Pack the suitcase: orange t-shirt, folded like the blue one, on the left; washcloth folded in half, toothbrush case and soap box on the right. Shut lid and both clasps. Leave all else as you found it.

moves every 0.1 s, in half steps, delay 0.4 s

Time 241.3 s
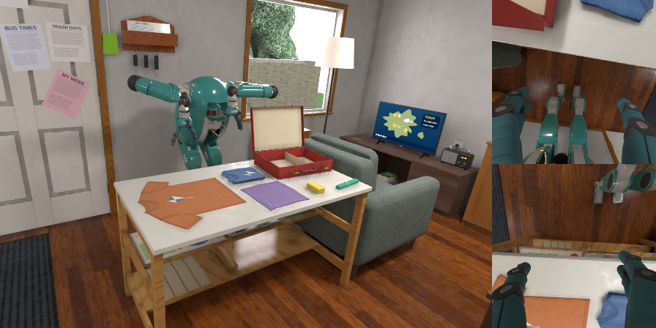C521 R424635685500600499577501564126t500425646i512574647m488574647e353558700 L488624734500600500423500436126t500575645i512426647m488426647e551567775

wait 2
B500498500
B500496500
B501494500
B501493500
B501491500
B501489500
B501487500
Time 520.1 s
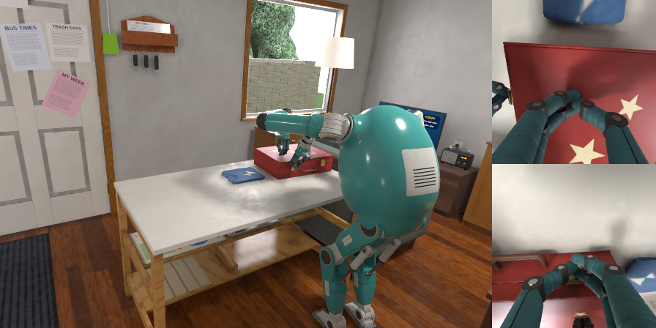C521 R585653658484594530412500453000t500496644i512504646m488504646e658595679 L567645686501600500453500588000t500504643i512499645m488500645e534584618

R499502504
R498502506
R497500508
R497500508
R498500506
R497500508
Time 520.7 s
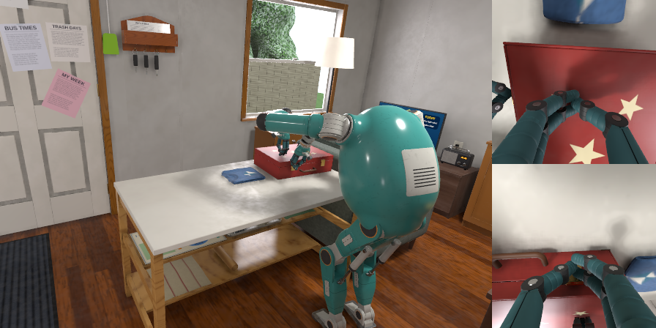C521 R585653659484594530412500453000t500496644i512504646m488504646e658595679 L567645686501600500453500588000t500504643i512499645m488500645e534584618

R497502509
R499500502500500500500
hold
hold
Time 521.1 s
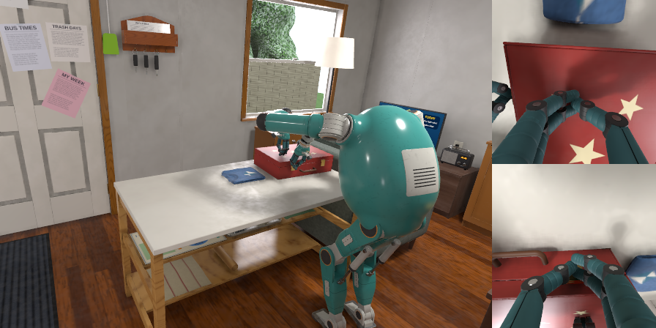C521 R585653660484594530412500453000t500496644i512504646m488504646e658595679 L567645686501600500453500588000t500504643i512499645m488500645e534584618

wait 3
R501502496t500500499 L500504500t500489495m500508496
R503500491t500486505i500513504m500514504 L500496500t500504503i500493503m500493503
R505498485t500454508i500541507m500541507 L500488500t500538509i500462508m500463508
R507498486t500440504i500556504m500562503 L500480500t500559505i500434503m500441505
R508498484t500448497i500556496m500557496 L500476500t500561499m500444501
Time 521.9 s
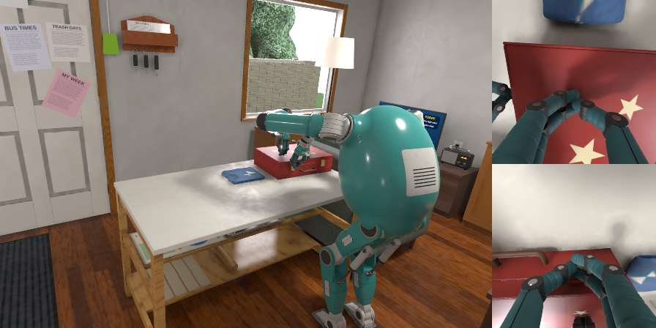C521 R585653659484594530412500453000t500496644i512504646m488504646e658595679 L567644686501600500453500588000t500504643i512499645m488500645e534584618

R510496484t500468494 L500476500t500538494i500459494m500461496
R510496484t500482495 L500478500t500520494i500481495m500477494
R510496484t500491497 L499478497
R512494485i500503499m500502499 L496476492
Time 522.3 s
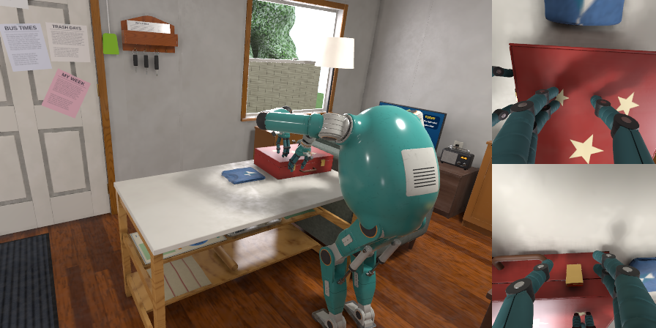C521 R586652656484594530412500453098t500441650i512555652m488558652e658595679 L567641686501600500453501588091t500556651i512446652m488450653e534582618

R515492486498502499500t500500499 L492474487
R521490488497502497500t500501500 L486474478t500499500
R526490492495500496500 L483472471t500499500
R532488494 L478474465
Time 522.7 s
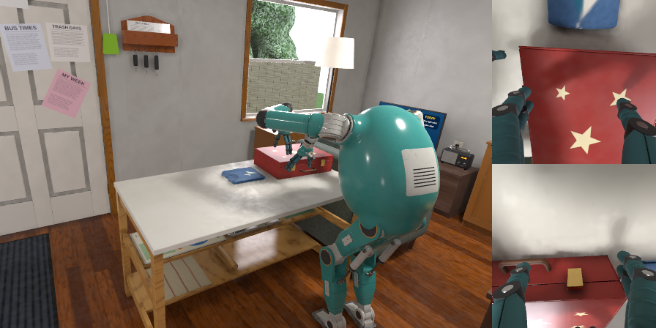C521 R588651653484594530412500453126t500424646i512572647m488573647e658595679 L567636685501600500453501588126t500575646i512428647m488429648e534581618

R535486497496500499500 L478476461
R536484500497500497500 L476480458
R538484500497500497500 L476482458
R540484501496500499500e525490519 L478486459498502499500
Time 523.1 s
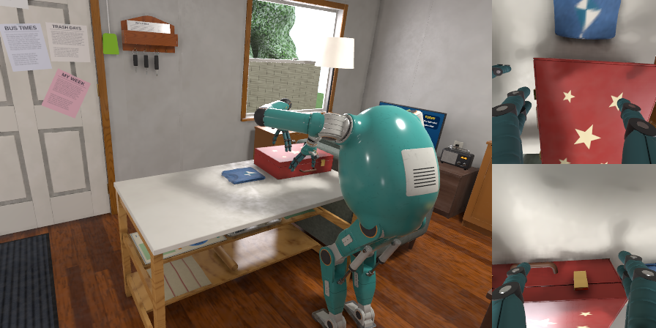C521 R593649651485595528412500453126t500425645i512573646m488574647e659595680 L564630680501600500453500588126t500574646i512427647m488427647e531577614

R537484502494500498500e524474523 L480488459498504499500
R535484503495500496500e518466521 L480488459
R531486502495500496500e518476517 L479490457499504502500
R529486502495502496500 L478492454
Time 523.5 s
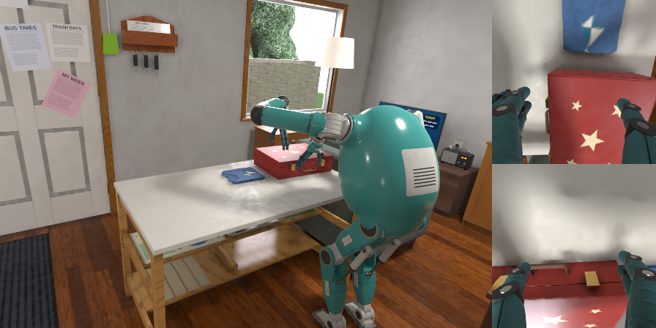C521 R601646651486596526412500453126t500425646i512574646m488574647e664595684 L558626671501600500453501588126t500574645i512427647m488427647e526574604

R527484503495502496500 L480492453500502500500
R526486505495500496500 L480492453498504499500
R526486505495500496500 L480492453
R524486504495500496500 L481494456500502500500
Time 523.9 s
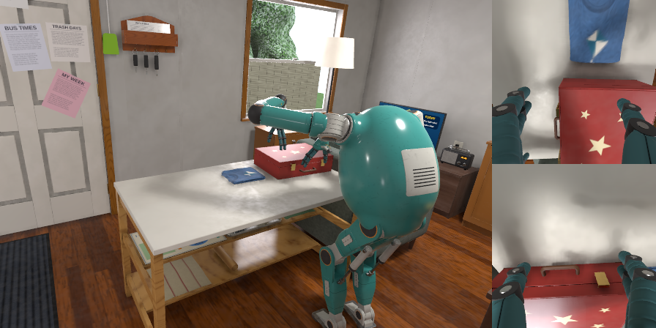C521 R609642651488597522412500453126t500425646i512574646m488574647e669589689 L554623661500600500456500590126t500574645i512427647m488427647e523571595

R524488504495500496500 L481494456500502500500
R522488503e520488511 L482496454500504500500
R520488505496500499500e520478511 L482498454
R520488505494500498500e518474510 L483498458498502499500
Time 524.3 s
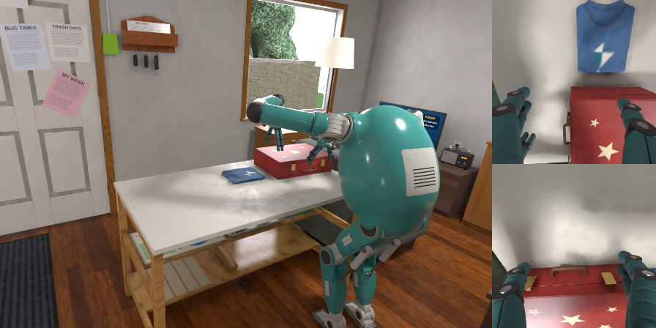C521 R615639652491598518412500453126t500425646i512574646m488574647e674588692 L549621651500600499457501590126t500574645i512427647m488427647e521567583

R517490506497500497500e519478513 L484498461498502499500
R514492507497500497500e514486507 L485498463499502502500
R513490505 L486498468499502502500
R509494503498500499500 L493500478
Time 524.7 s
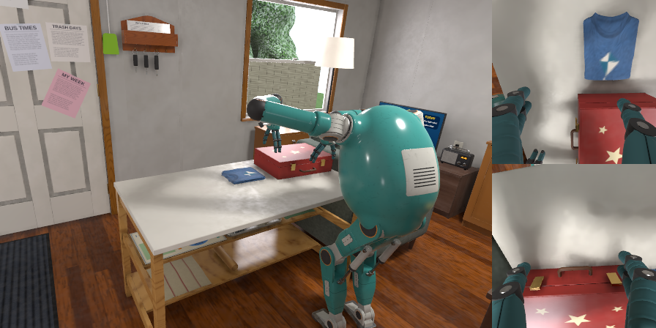C521 R620636652492599515412500453126t500425646i512574646m488574647e678585694 L545621641500600500459500591126t500574645i512427647m488427647e522562571

hold
hold
hold
hold
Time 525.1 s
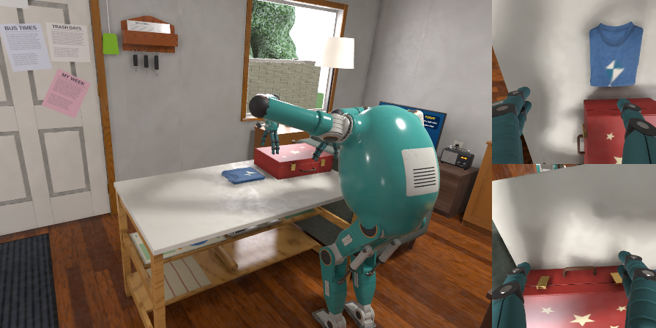C521 R623634653493599513412500453126t500425646i512574646m488574647e681582696 L542620633499600499461500592126t500574645i512427647m488427647e523557562

hold
hold
hold
hold
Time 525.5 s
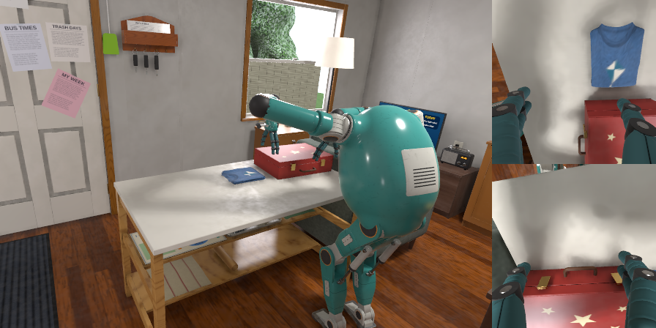C521 R623634654493599513412500453126t500425646i512574646m488574647e682582696 L542620633499600499461501592126t500574645i512427647m488427647e524556561

hold
hold
hold
hold
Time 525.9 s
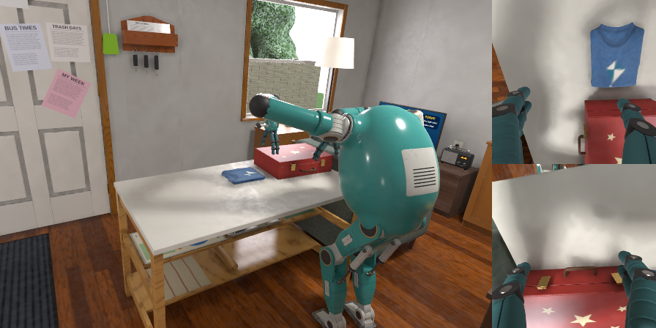C521 R623634654493599513412500453126t500425646i512574646m488574647e682582696 L542620633499600499461501592126t500574645i512427647m488427647e524556561

hold
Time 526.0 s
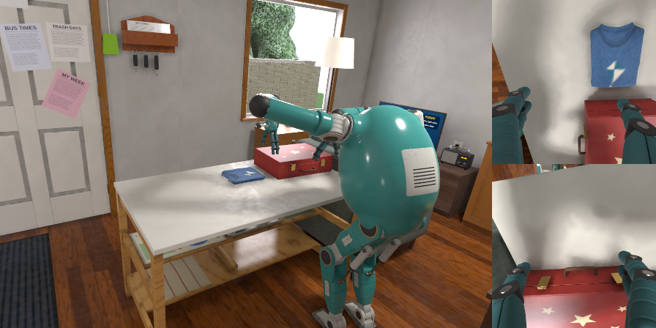C521 R623634654493599513412500453126t500425646i512574646m488574647e682582696 L542620633499600499461501592126t500574645i512427647m488427647e524556561

hold
hold
hold
hold
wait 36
done
